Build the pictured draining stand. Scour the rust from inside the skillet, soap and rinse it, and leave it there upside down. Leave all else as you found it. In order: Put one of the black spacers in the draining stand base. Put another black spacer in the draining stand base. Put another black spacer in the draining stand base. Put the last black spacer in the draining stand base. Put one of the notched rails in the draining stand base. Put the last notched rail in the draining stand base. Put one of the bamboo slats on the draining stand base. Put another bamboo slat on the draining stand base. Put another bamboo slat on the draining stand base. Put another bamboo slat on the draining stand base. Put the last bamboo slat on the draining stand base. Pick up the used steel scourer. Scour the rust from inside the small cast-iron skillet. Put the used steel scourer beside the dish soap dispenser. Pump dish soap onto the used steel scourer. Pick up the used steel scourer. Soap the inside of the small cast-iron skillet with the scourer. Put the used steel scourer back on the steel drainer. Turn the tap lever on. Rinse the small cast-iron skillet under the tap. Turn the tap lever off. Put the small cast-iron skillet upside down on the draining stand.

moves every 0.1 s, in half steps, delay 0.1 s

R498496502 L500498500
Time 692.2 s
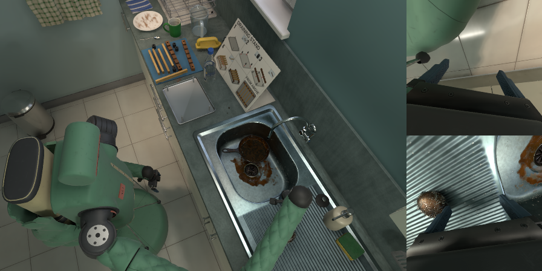C561 R589811324500600500485500599110e516806236 L420974417520598501506498600110e290885432

R498494502 L500496500
R498488502e502494504 L500490500e502494500
R498480502e502484504 L498482502e502484500
R498470502e502474502 L498474502e504476500
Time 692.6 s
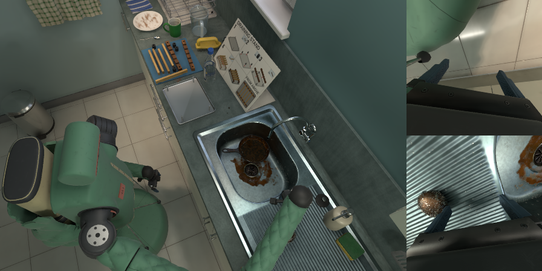C561 R589809324500600500485500599110e516805236 L420972417520598501506498600110e290883432

R498464500e502468502 L500468500e504470500
R498456500e502462504 L500460500e504464500
R498450502e502458504 L500452500e502458502
R498444502e503454506 L500446500e502458502
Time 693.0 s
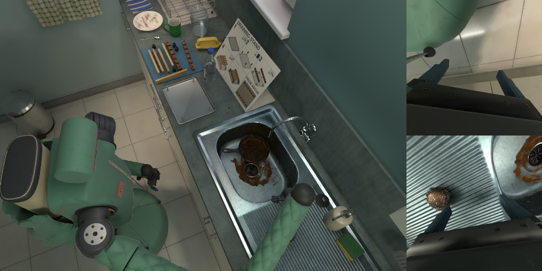C561 R589801324500600500485500599110e516797236 L420964417520598501506498600110e290875432

R498444502e503454506 L500446500e502458500
R496450502e502458504 L498452502e502460500
R498456502e502460504 L498456502e502460500
R498454502e502458504 L500456500e504460500
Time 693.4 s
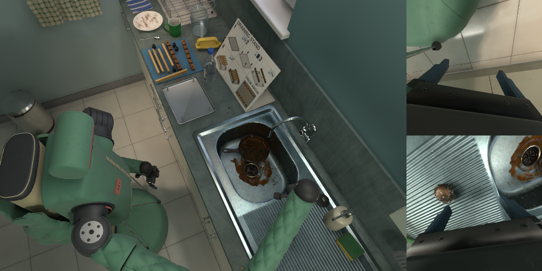C561 R589790324500600500485500599110e516787237 L420954417520598501506498600110e289866432

R498456502e502460504 L500458500e504460500
R498452502e502458504 L500454500e504458500
R498452502e502458504 L498454502e504458500
R498454502e502456504 L498456500e504458500
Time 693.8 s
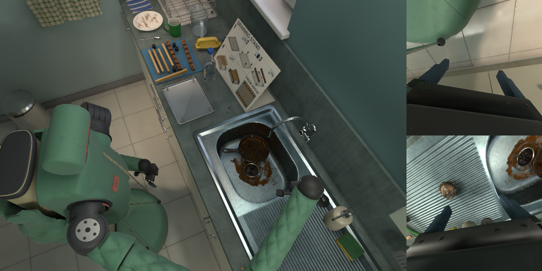C561 R589781324500600500485500599110e516777237 L421944417520598501506498600110e289856432

R496454502e502458502 L498458500e504460500
R496454502e502458504 L500456500e504460500
R498450502e502456504 L500454502e504460500
R498454502e502458504 L500456502e504460500
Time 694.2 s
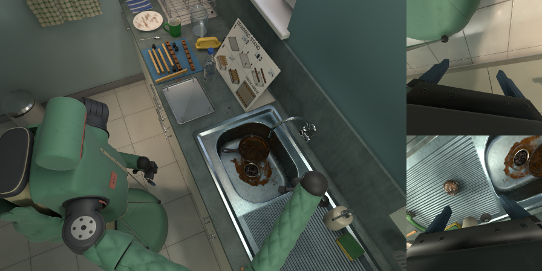C561 R589772324500600500485500599110e516768236 L420935417520598501506498600110e289847432

R498452502e502458504 L500454500e504460500
R498456502e502460504 L498456500e504460500
R498454502e502458504 L498456500e504460500
R498452502e502456504 L498454502e504460500
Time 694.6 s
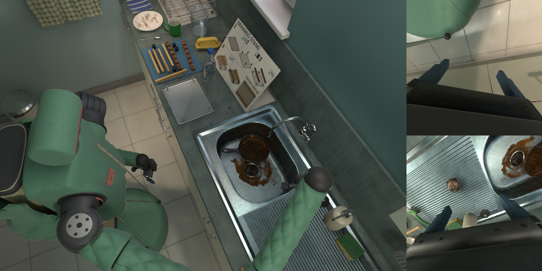C561 R589763324500600500485500599110e516759236 L420926417520598501506498600110e289838432

R496454502e502458504 L500456502e504462500
R496454502e502460504 L500456500e504462500
R498456502e502462506 L500458500e506462500
R498452502e502458506 L498454500e504460500
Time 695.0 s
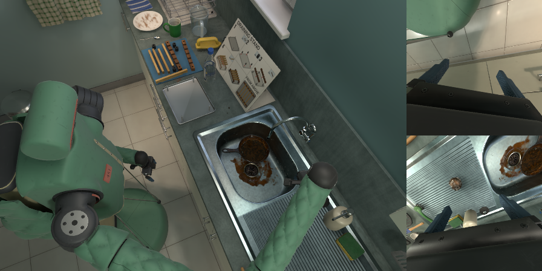C561 R589754324500600500485500599110e516750236 L421917417520598501506498600110e289829432

R498452502e502456504 L498456502e504460500
R496454502e502460504 L498458502e504462500
R498456502e502460504 L500458500e506462500
R498456502e502458504 L500456500e506462500
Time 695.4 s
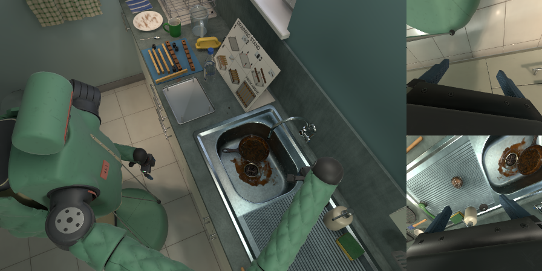C561 R589744324500600500485500599110e516741236 L420908417520598501506498600110e289820432

R498454502e502458504 L500456502e504462500
R496454502e502458504 L498456502e504462500
R496462502e502464504 L498464500e506464500
R498466502e500466504 L498470500e508464501
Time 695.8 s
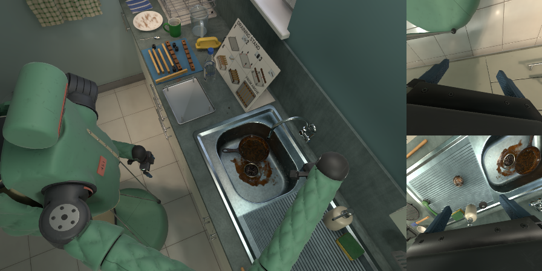C561 R589736324500600500485500599110e516732236 L420899417520598501506498600110e289811432

R498474502e502476504 L500478502e508476501
R498484502e502486504 L500486502e506490500
hold
L498496500
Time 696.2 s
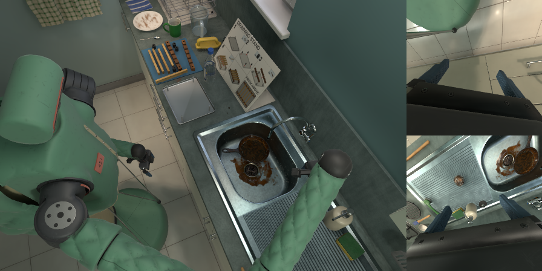C561 R589733324500600500485500599110e516729236 L421897417520598501506498600110e290807432

hold
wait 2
R496496502
R494496498 B500499502
R493496493500502500500 B501498504
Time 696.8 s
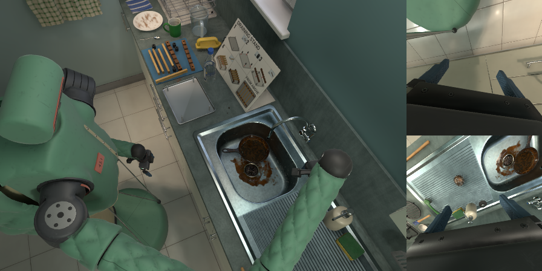C561 R589733324500600500485500599110e516729236 L420897417520598501506498600110e290807432

R491496487500504500500 B502496506
R489496483500504500500 B502495509
R486498477500504500500 B503494511
R483498472500506500500 B503493513
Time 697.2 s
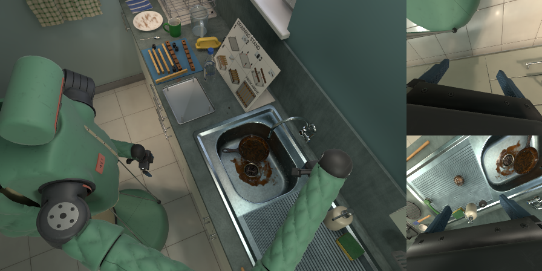C561 R589733324500600500485500599110e518729234 L420897416520598502503498600110e289807428

R481496468500506500500e485498470 B503492515
R478496467500506500500e484498468 B504490517
R477494461500508500500e482498465 B505489519
R476498458500508500500e481502465 B505489520
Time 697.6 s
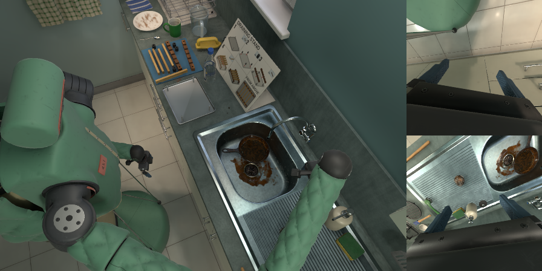C561 R589733324500600500485500599110e522729230 L419897415520598503498498600110e288807420

R475498455500510500500e480502462 B505488521
R471496456500510500500e479500460 B506487523
R472494454500510500500 B506487523
R473494452500510500500 B506487524
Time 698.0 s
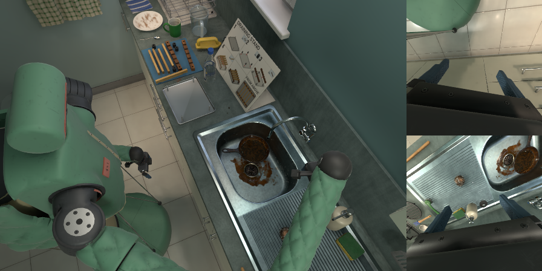C561 R589733323500600500486500599110e528729226 L418897413519598504492498600110e286807410

R470496450500510500500 B506487524
R471498452498510501500 B506486524
R472496451498510501500 B506486525
R472496453500508500500 B506487524
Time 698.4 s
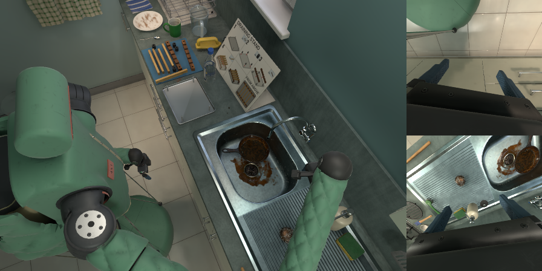C561 R589733323500600500486500599110e535729222 L417896411519598505485498599110e286807399

R471496451500510500500 B506487523
R472496455500510500500 B505487523
R474496457500508500500 B505488522
R474496461500508500500 B505489520
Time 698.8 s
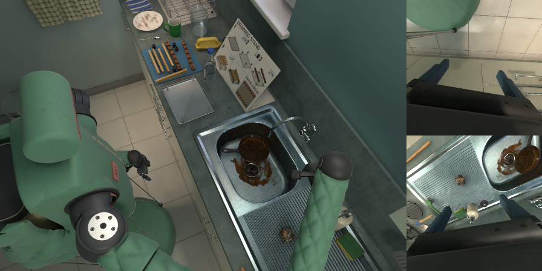C561 R589733322500600500486500599110e541729218 L416896410519598506478498598110e286807388

R477496464499508502500 B505490518
R478496468499506502500 B504490517
R482496471500506500500 B503491515
R483496473500506500500 B503493513
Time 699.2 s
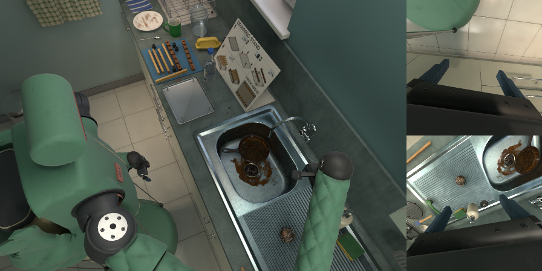C561 R589733322500600500486500599110e546728216 L415897408518598507473498596110e287807380

R485496478500504500500 B503494511
R487496485 B502495509
R490498489500502500500 B502496507
R493496492
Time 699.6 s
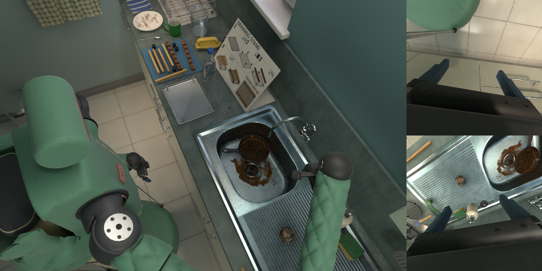C561 R589733322500600500486500599110e549727214 L415897407518598508470498596110e287807376

hold
hold
hold
E508502
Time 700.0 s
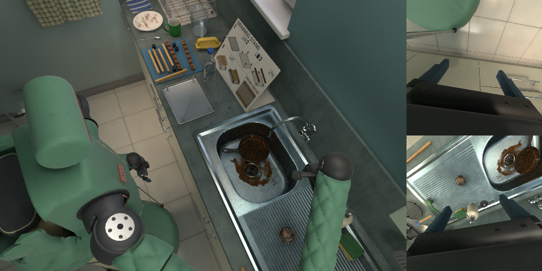C561 R589733322500600500486500599110e549727214 L415897407518598508470498595110e287807376

E532507
E565514
E596521
E614525
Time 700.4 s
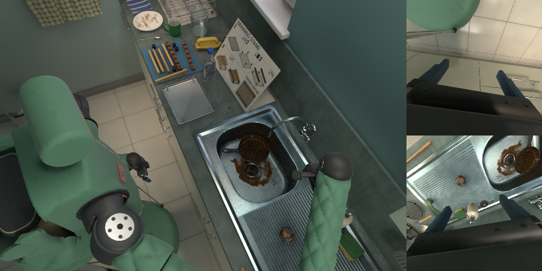C561 R589733322500600500486500599110e549727214 L415897407518598508470498595110e287807376

E612525
E591520
E556512
hold
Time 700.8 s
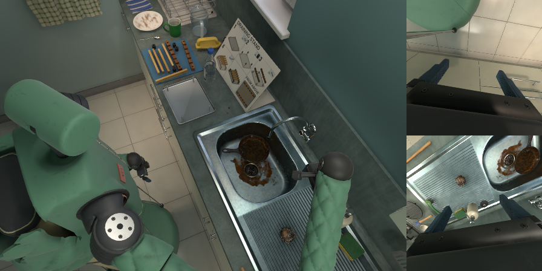C561 R589733322500600500486500599110e549727214 L415897407518598508470498595110e287807376

hold
hold
hold
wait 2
L491476527
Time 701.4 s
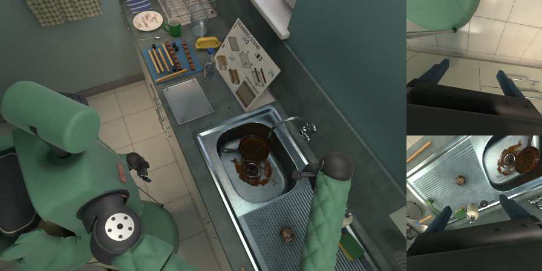C561 R589733322500600500486500599110e549727214 L415897407518598508470498595110e287807376

L483454554501498502500
L476438571
L474432581501498502500
L472430582502496504500
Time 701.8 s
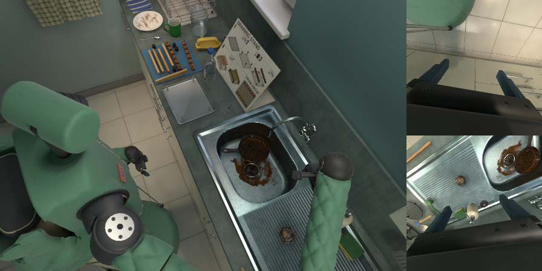C561 R589733322500600500486500599110e549727214 L411887419517598508469497595110e283804385

L471428584
L472430582503498501500
L474430581503498501500
L473430579502496504500
